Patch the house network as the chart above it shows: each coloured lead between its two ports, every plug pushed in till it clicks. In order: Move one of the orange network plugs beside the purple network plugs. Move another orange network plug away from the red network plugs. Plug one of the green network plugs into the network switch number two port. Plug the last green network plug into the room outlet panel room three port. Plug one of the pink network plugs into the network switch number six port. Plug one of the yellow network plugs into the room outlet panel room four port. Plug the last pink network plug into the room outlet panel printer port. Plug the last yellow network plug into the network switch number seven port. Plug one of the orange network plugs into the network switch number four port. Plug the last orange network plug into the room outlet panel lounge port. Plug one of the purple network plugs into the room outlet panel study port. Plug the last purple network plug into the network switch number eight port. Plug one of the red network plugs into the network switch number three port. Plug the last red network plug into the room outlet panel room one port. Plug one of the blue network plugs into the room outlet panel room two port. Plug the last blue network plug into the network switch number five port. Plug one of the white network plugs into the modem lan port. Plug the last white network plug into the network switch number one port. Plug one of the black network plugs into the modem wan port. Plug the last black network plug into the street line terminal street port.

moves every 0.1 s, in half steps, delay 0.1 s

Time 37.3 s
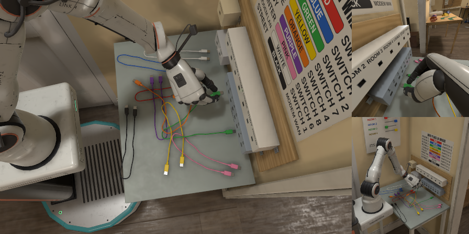C571 R528697342566574512515503401001t522551676i522583678m509563591r485560581l469559574e431567330

hold
hold
hold
hold
hold
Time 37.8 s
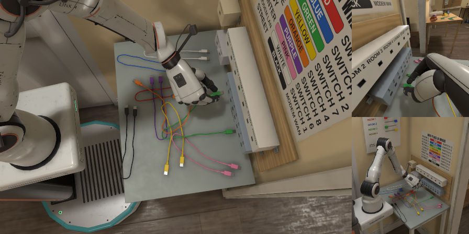C571 R528697342566574512515503401001t522551676i522583679m509563591r485560582l469558574e431567330

R505498502500502500500t502505499i501493498m500500502
R514500504499506503500
R516500505500508504500
R514498504500506504500
R507498501i501494498
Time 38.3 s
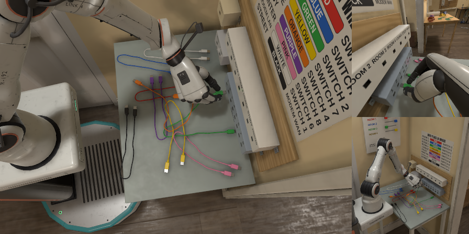C571 R531697343565576509511503401001t522550677i522582679m509563593r485560582l469558574e432569331

hold
hold
Rt501506498
hold
hold
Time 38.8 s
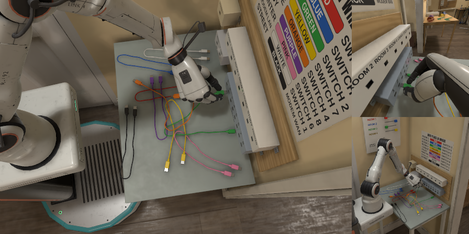C571 R532697343564576509510503401001t522550677i523582678m509563593r485560582l469558574e433570331

hold
R500496496
hold
hold
hold
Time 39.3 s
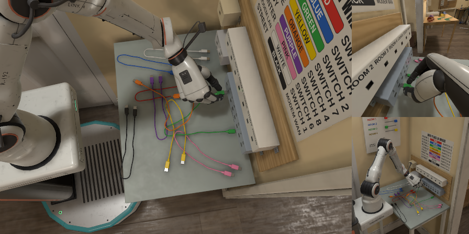C571 R532697343564576509510503401001t522550676i523582678m509563593r485560582l469558574e433570331

hold
hold
hold
hold
hold
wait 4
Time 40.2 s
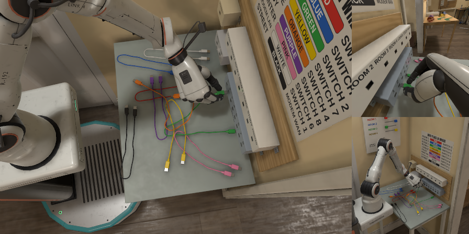C571 R532697343564576509510503401001t522550676i523582678m509563593r485560582l469558574e433570331

hold
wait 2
R500498500500500504500
R503498501499500510500
R506496499
R508496498
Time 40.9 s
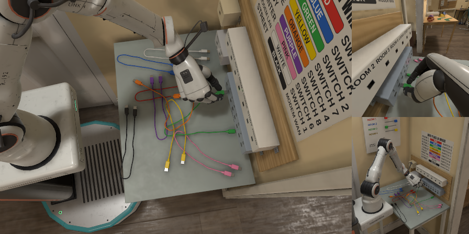C571 R532697343562578508510503401001t522550676i523582678m509563593r485560582l469558574e433570330

R506498499501500502500
R507498501
hold
hold
Rt501507499i501493498m500500499
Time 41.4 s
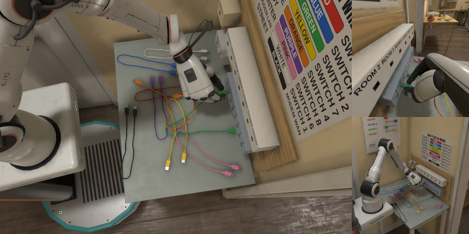C571 R534697343560579508510503401001t522550676i523582678m509563593r485560582l469558574e434570330

Rt501508498i501491497m500501498r500501499l501500499
Rt501512497i502488496
R504498498t502520494i503480493l501500500
R506498499t503524492i504477491
R509500500t504526490i505474489m500500499r500500499l500501499
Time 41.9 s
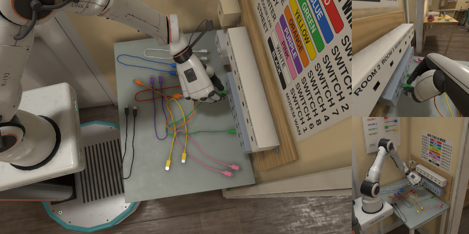C571 R534697343560579508510503401000t521551677i523581678m509564591r486561581l469558574e434570330

R512500501t505528489i505471487m500500498
R514500501r500501498
R516500505t505526490i500470486
R514504504t503518492i493486493
R518506504t503518493
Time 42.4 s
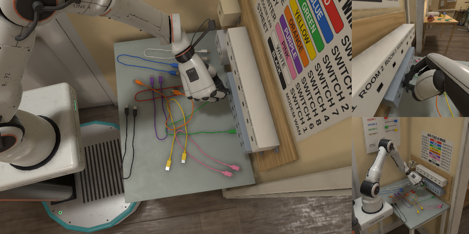C571 R536696343560579508510503401000t522562673i535569674m509564589r486561580l469559572e435571330

Ri498483492
Rt505492504i495510504m500498516r500496514l501496512
Rt505496504i495507504
hold
Rt504497501i497504503
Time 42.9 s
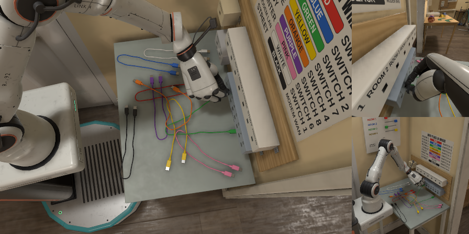C571 R538695344561579508510503401000t517556676i526572676m509561602r486557590l469555582e435571330

R504518498i499502503
Rt504511497i500499500m500500499r500500499l501500499
Rt505524493i502490495m500500496r500500496l501501497
Rt506534487i504481489m500499495l501501496
Rt506533487i504479489m500500495r500500496l501501496
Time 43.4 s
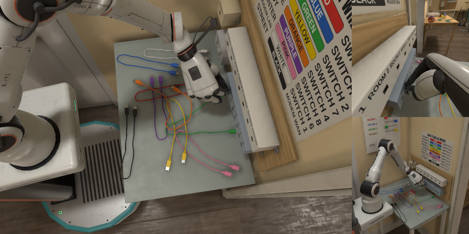C571 R538695344561579508510502401000t518555677i525570676m509562604r486557592l470555583e435571330

Rm500500495r500500496l501501496
Ri504479490m500500496r500501496
Rm500500496r500501496l500501497
Rm500500496r500501496l500501497
Rm500500496r500501496l500501497
